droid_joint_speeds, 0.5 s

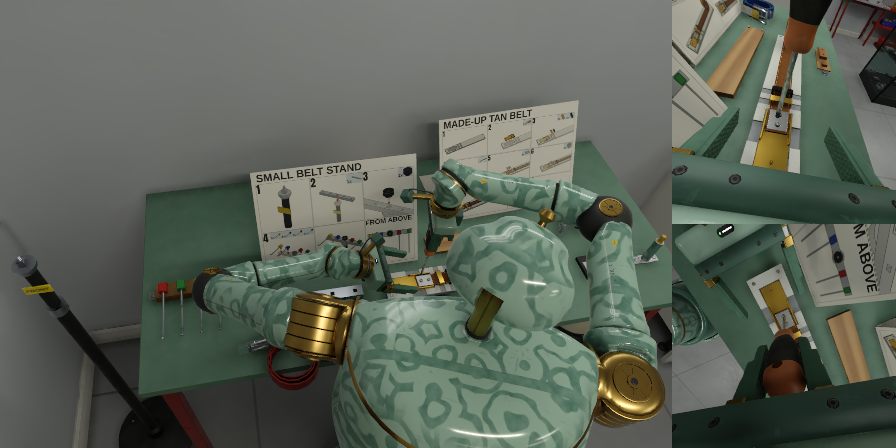R joints 104 4 -99 87 -108 95 -49, 432 55 197, 0 4 -100, 98 20 0, 33. L joints 36 57 -65 118 -103 22 -40, 408 97 81, 35 -83 -44, -92 -39 -1, 98. Torso joints 377. Base. Camera -340 147 1188, 61 11 -79, 21 -98 3

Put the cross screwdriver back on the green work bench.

[-0.52, 0.67, 0.51, -0.13, 0.61, -0.39, -1.08, 1.00, 0.72, -0.05, 0.06, 0.25, -0.56, 1.17, 0.60, 0.37, 0.000, 0.000, 0.000, 0.000]
